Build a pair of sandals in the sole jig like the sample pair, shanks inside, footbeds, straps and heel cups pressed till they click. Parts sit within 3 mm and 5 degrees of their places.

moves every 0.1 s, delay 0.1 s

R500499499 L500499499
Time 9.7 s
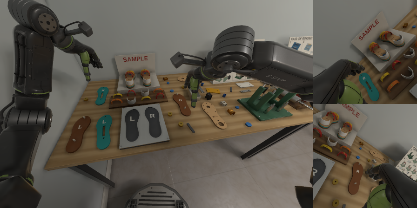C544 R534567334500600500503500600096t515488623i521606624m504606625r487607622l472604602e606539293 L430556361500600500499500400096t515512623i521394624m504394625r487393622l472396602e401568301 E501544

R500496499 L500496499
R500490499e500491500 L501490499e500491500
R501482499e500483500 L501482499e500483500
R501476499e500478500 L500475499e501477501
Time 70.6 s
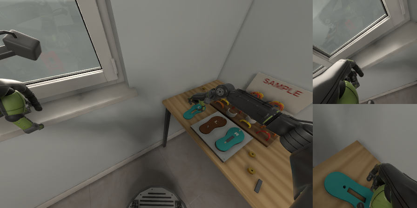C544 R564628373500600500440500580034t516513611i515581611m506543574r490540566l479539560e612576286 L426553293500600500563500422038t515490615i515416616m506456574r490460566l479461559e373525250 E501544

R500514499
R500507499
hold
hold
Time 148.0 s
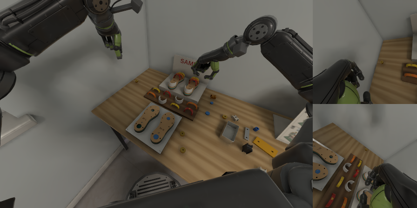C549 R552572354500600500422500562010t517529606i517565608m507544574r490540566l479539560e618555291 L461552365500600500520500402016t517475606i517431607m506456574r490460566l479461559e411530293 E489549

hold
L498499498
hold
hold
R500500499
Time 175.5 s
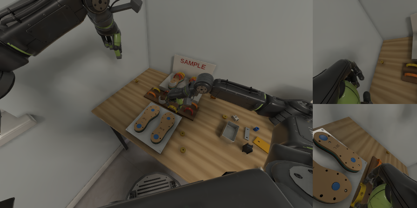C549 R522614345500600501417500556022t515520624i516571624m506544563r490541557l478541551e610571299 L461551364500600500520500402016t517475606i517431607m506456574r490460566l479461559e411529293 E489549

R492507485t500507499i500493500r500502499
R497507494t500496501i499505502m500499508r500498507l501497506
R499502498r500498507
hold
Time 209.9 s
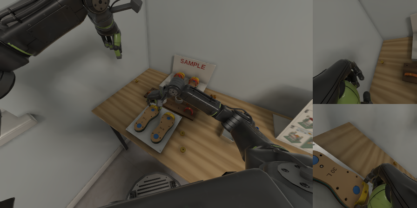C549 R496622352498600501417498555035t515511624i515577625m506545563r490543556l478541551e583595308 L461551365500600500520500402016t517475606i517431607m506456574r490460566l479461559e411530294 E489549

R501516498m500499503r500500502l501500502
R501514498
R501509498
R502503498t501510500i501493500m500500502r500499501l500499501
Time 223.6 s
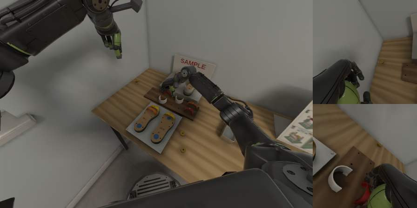C549 R519627386500600501417500556040t515509624i515585625m506543574r490540566l479539560e581589312 L461551364500600500520500402016t517475606i517431607m506456574r490460566l479461559e411529293 E489549

Rt500512500i500488500
Ri500488500
Rt500499500i500499500
Rt500510499i501492499m500500499r500500498l500500498
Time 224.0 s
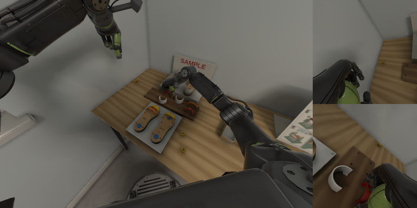C549 R519627386500600500417500556031t515514625i515577626m506544573r490540565l479539559e581589312 L461551364500600500520500402016t517475606i517431607m506456574r490460566l479461559e411529293 E489549

Rt501521496i502481496m500500497r500500497
Rt502529493i503474493l501500497
Rt502528494m500500497r500500497
Rt503530493i504471492m500500497r500500497l501500497
R501498499m500500497r500500497
R501496499m500500497r500500497l500500498
R501493499m500500497r500500497l500500498
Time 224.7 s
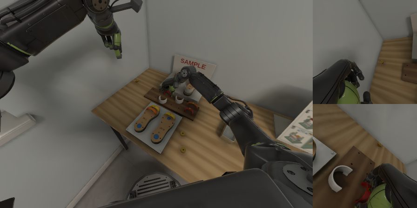C549 R519627386501600500417501556029t515516624i516576625m506544568r490540561l480539555e581589312 L461551364500600500520500402016t517475606i517431607m506456574r490460566l479461559e411529293 E489549

R501489499e502494502
R500481497m500500497r500501497l500501498e503491503
R497474493
R488473481
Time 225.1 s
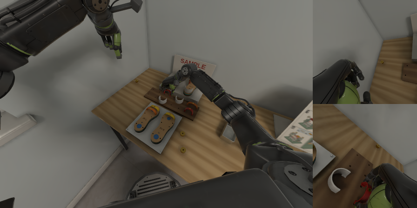C549 R519622385501600500417500556029t515516624i516576625m506544565r491540558l479540553e582587313 L461551364500600500520500402016t517475606i517431607m506456574r490460566l479461559e411529293 E489549

R478477468m500501498r499501499l500501499
R474481461
R474482460
R473482460r500501499l500501499
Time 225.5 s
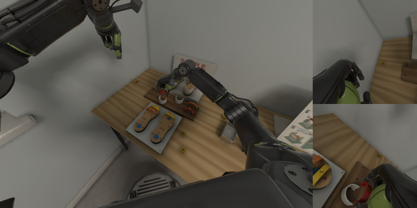C549 R510613372500600500417500556030t515516624i516576625m506545563r490541557l479541552e584587312 L461551364500600500520500402016t517475606i517431607m506456574r490460566l479461559e411529293 E489549

R473482460
R474482460
R474483460
R473487460
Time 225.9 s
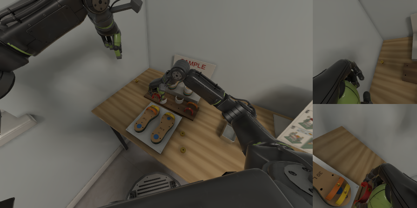C549 R499605355500600500417500556030t515516624i516576625m506545562r490542556l478542551e582587313 L461551364500600500520500402016t517475606i517431607m506456574r490460566l479461559e411529293 E489549

R474494461
R481512471
R488529481
R494530490
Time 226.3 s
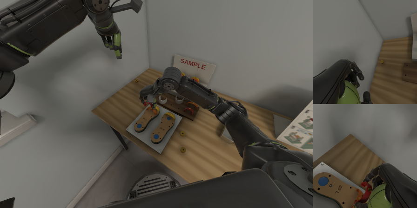C549 R489607341500600500417500556030t515516624i516576625m506545562r490542556l478542551e577590314 L461551364500600500520500402016t517475606i517431607m506456574r490460566l479461559e411529293 E489549

R498522496500499500500
R500511499
hold
Rt504531492r500501500
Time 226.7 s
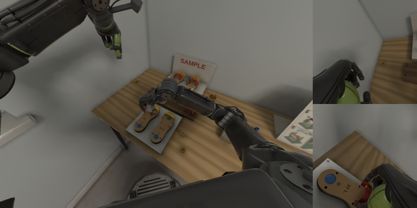C549 R488616339500600500417500555030t515516624i516576625m506545562r490542556l478542551e577595311 L461551364500600500520500402016t517475606i517431607m506456574r490460566l479461559e411530293 E489549

hold
R500500499
R500502499501501500500
R500505499501502499500
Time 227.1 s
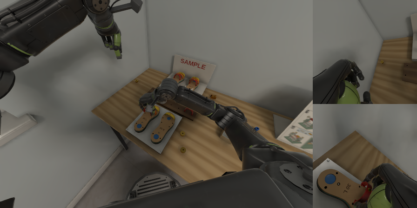C549 R488616339500600500417500556029t516516624i516576625m506545562r490543556l478542551e577595311 L461551364500600500520500402016t517475606i517431607m506456574r490460566l479461559e411530293 E489549

R500506500
R500506499
R500505499
R500506499
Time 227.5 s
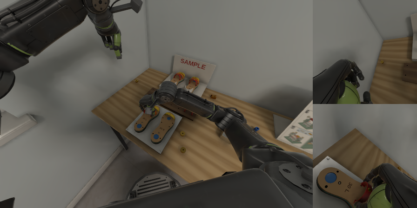C549 R488619339501600501418501557029t516516624i516576625m506545562r490543556l478542551e577596310 L461551364500600500520500402016t517475606i517431607m506456574r490460566l479461559e411530293 E489549

R500509499
R500511499
R500512499
R500515499
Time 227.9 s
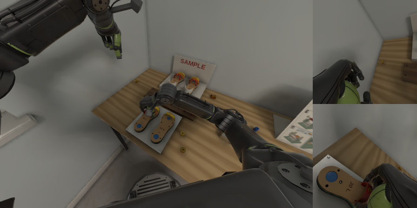C549 R488621340500600501418499557030t516515624i516576625m506545562r490543556l478542551e577597309 L461551364500600500520500402016t517475606i517431607m506456574r490460566l479461559e411530294 E489549

R500516499t502531493
R501517499
hold
R499500501500500500500
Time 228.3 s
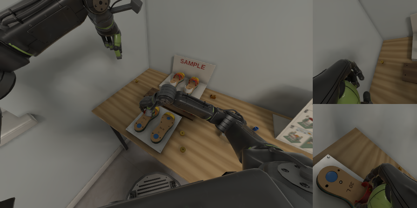C549 R487622341500600502418499557031t516514624i516575625m506545562r490543556l478542551e577598309 L461551365500600500520500402016t517475606i517431607m506456574r490460566l479461559e411530294 E489549

hold
hold
hold
hold
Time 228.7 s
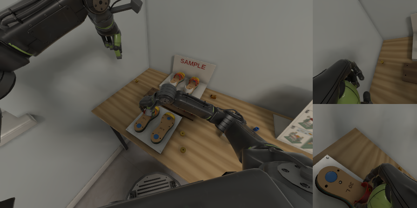C549 R487621340500600502418499557031t516514625i516574625m506545562r490543556l478542551e577597309 L461552365500600500520500402016t517475606i517431607m506456574r490460566l479461559e411530293 E489549

R500501499
R500500499
R500499499
R500498499
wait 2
R500497499
R500496499
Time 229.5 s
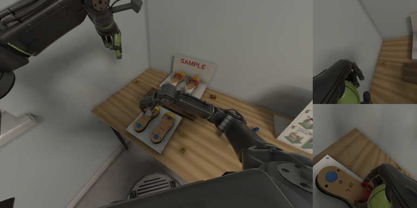C549 R487621340500600502418499557030t516514625i516575625m506545562r490543556l478542551e577597309 L461551364500600500520500402016t517475606i517431607m506456574r490460566l479461559e411530293 E489549

hold
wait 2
R500500499
R500502499t501524495i502478495
R500502499t500508499i500493499
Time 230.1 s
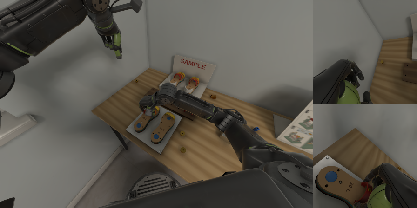C549 R487621340500600502418499557030t516514625i516575625m506545562r490543556l478542551e577597309 L461551364500600500520500402016t517475606i517431607m506456574r490460566l479461559e411529293 E489549

Rt500499500i500501500
Rt500497500i500503500
Rt500495500i500505500
Rt500493500i500510500m500499505r500499502l500498502
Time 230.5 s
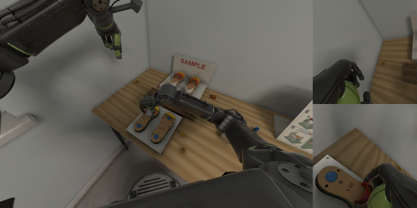C549 R487621340500600502418499557035t516511625i516578625m506545562r490543556l478542551e578598309 L461551364500600500520500402016t517475606i517431607m506456574r490460566l479461559e411530293 E489549

Rt499495500i499508500m500499506r500498506l500499502
Rt499498500m500501507r500499504l501498506
R500498499t499501500m500500506r500499503l500499503
R501496498m500500505r500500502
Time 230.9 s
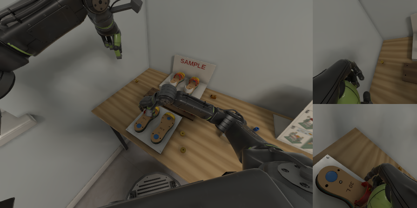C549 R487621340500600502418499557044t515506625i515586625m506545569r490541561l479540555e578598308 L461551364500600500520500402016t517475606i517431607m506456574r490460566l479461559e411530293 E489549

R502492499m500499505l500499503
R503481503r500500502l501499503
R507472509r500500502
R517480523r500500502l500500502
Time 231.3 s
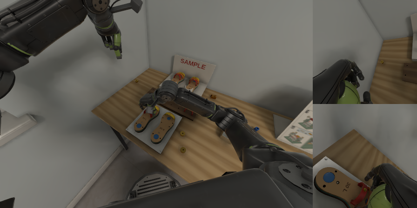C549 R489616341500600502418499557042t515507625i515586625m506544574r490541563l479539558e578596310 L461551364500600500520500402016t517475606i517431607m506456574r490460566l479461559e411530293 E489549

R526493536499499500500t500502500i500498500r500499503
R530500542t500506500i500493500m500500499r500499501l500501500
R531500544t500502500i500498500r500499501l501500500
R530500543500500500500t501508500i501490500r500500499l501500499
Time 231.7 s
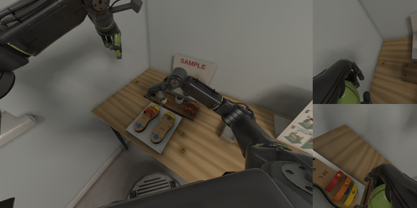C549 R500613357500600501417500556037t515511625i515582625m506544574r490540566l479539559e583590311 L461551364500600500520500402016t517475606i517431607m506456574r490460566l479461559e411529293 E489549

R529501541t500499500i500502500r500500501l500500501
R524503534500500500500m500500501
R518506525
R509505513
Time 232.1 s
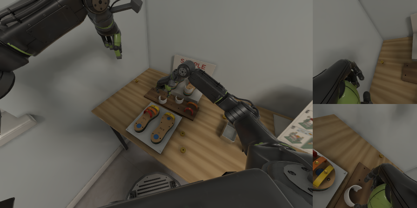C549 R512614374500600500417500556037t515511625i515583625m506543574r490540566l479539560e585587312 L461551364500600500520500402016t517475606i517431607m506456574r490460566l479461559e411529293 E489549

hold
hold
hold
hold
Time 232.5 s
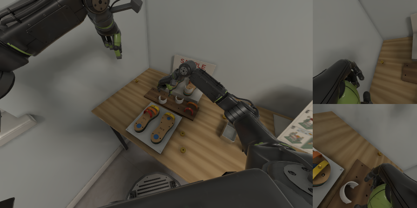C549 R513615376500600500417500556038t515510625i515583625m506544575r490540566l479539560e584587312 L461551364500600500520500402016t517475606i517431607m506456574r490460566l479461559e411529293 E489549

R500499499
R498503497
R493511492500499499500
R492518490
R496520494
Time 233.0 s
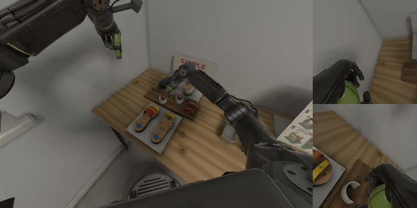C549 R512618375500600500417500555038t515510625i515584625m506544575r490540566l479539560e584588311 L461551364500600500520500402016t517475606i517431607m506456574r490460566l479461559e411529293 E489549

R499516498
R500512499
R499507499
hold
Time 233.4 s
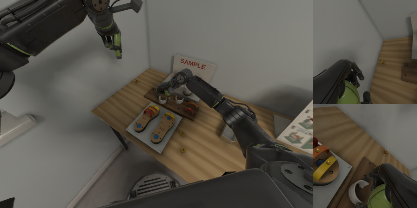C549 R511625373501600500417501555038t515510625i515584625m506544575r490540566l479539560e584591309 L461551364500600500520500402016t517475606i517431607m506456574r490460566l479461559e411529293 E489549

R500499499
Rt500506500i500494500
Rt500512500i500488500
Ri500488500
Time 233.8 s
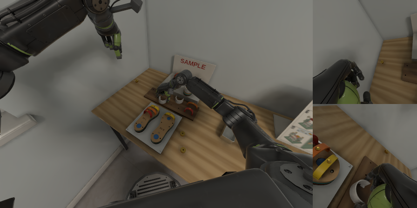C549 R511626373501600500417500555034t515513625i515581625m506544575r490540566l479539560e584592309 L461551364500600500520500402016t517475606i517431607m506456574r490460566l479461559e411529293 E489549

Rt500499500i500499500
Rt500504499i501494499m500500498r500500499l500500499
Rt501510498i502489498m500500497r500500497l501500497
Rt501515498i502486498m500500497
Rm500500497r500500497
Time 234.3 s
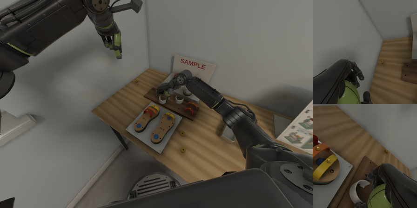C549 R511626373501600500417500555031t515515625i515577625m506544573r490540565l479539559e584592309 L461551364500600500520500402016t517475606i517431607m506456574r490460566l479461559e411529293 E489549

Rt501516498i501485498m500500497r500500497l501500497
R499497499m500500497
R499493499m500500497r500500497
R499483499m500500497r499500497l500500498
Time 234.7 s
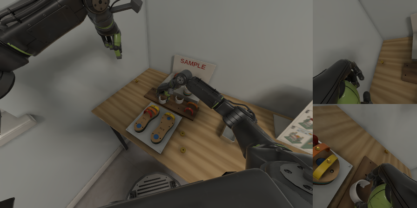C549 R511626373501600500417501555029t515516625i515577626m506544569r491540561l480539555e584592309 L461551364500600500520500402016t517475606i517431607m506456574r490460566l479461559e411529293 E489549

R499473498
R494462494m500500497r500501497l500500498
R487458488
R475466479m500500497l500501498
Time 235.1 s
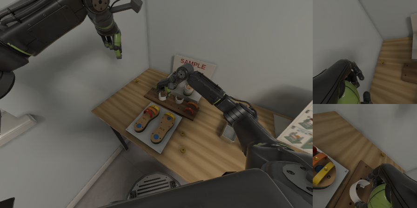C549 R510616372501600500417500555029t515516625i515577626m506544566r490540559l479539553e584588311 L461551364500600500520500402016t517475606i517431607m506456574r490460566l479461559e411529293 E489549

R466478471
R461488467m500501498r499501499
R460492467e479500507
R461494467r499501499l500501499e477500507
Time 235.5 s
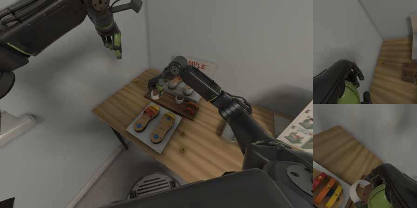C549 R497605362501600500417500555030t515516625i515577626m506544563r490541557l479540552e578586315 L461551364500600500520500402016t517475606i517431607m506456574r490460566l479461559e411529293 E489549

R461494467
R462494467
R465495470r500502500
R479497482
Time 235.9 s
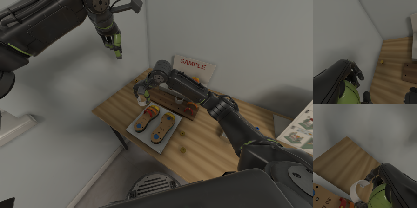C549 R479603347501600500417501555030t515516625i515577626m506545562r490542556l478541551e566586318 L461552364500600500520500402016t517475606i517431607m506456574r490460566l479461559e411530293 E489549

R493498493
hold
hold
hold
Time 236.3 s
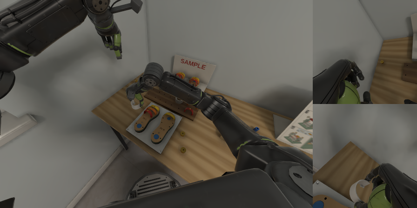C549 R474602343501600500417501555030t515516625i515577626m506545562r490543556l478541551e562587319 L461552364500600500520500402016t517475606i517431607m506456574r490460566l479461559e411530293 E489549

hold
hold
R501500499
hold
hold
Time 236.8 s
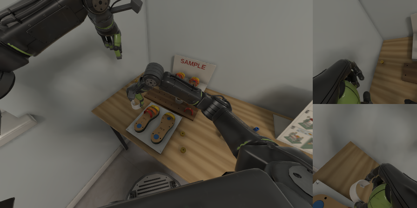C549 R474603343501600500417501555030t515516625i515577626m506545562r490543556l478541551e562587319 L461552364500600500520500402016t517475606i517431607m506456574r490460566l479461559e411530293 E489549

hold
B495500500
B483500500
B468501500
B458502500
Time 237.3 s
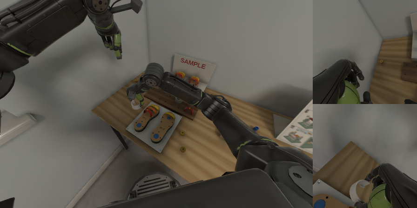C549 R474603342501600499417501555030t515516625i515577626m506545562r490543556l478541551e562587317 L461552364500600499520499402016t517475606i517431607m506456574r490460566l479461559e411529291 E489549

B458501500
B466501500
B483501500
Rt502516497
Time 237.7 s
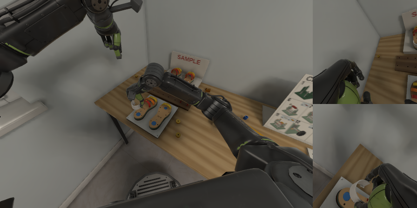C548 R474602343500600501416500555030t515516625i515577626m506545562r490543556l478541551e562587321 L461550364500600501520501402016t517475606i517431607m506456574r490460566l479461559e410530296 E489549

R498503508
hold
hold
hold
